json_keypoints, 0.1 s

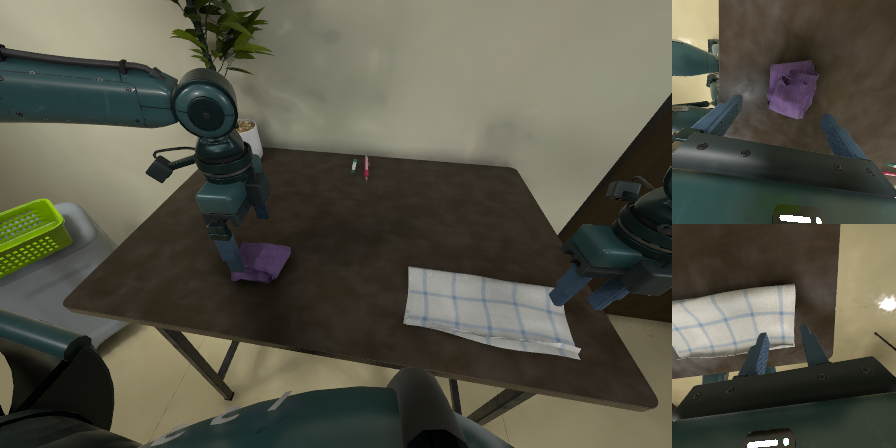R 401 -263 816, 0 1 -100, 15 -99 -1, 43. L 372 236 843, -1 -2 -100, 99 15 -1, 110. Base. Camera 109 21 1156, 71 19 -68, 26 -97 0
{"right": {"points": [401.8, -264.1, 936.0, 396.7, -232.1, 816.3, 406.1, -294.4, 815.8]}, "left": {"points": [372.2, 237.6, 962.5, 435.8, 245.2, 842.0, 307.2, 226.2, 843.1]}, "base": [0.0, 0.0, 0.000]}

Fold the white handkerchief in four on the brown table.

{"right": {"points": [404.4, -263.3, 932.6, 401.8, -232.1, 812.6, 406.6, -294.9, 812.7]}, "left": {"points": [375.3, 250.9, 965.8, 438.8, 259.6, 845.4, 310.2, 240.6, 846.3]}, "base": [0.0, 0.1, 0.000]}
